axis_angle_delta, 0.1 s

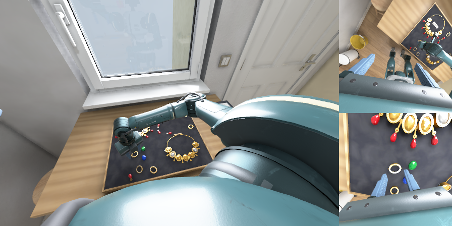R 419 -87 856, 1 0 -100, 5 -100 0, 46. L 389 150 1276, 0 0 -100, 0 -100 0, 110. Base. Head -39 44. Camera 93 -52 1403, 56 -46 -69, -63 -77 0

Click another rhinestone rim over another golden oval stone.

right position: 0.2 0.0 -0.3
left position: 0.0 0.0 0.0
base: 0.0 0.0 0.0
head: 0.1 0.0
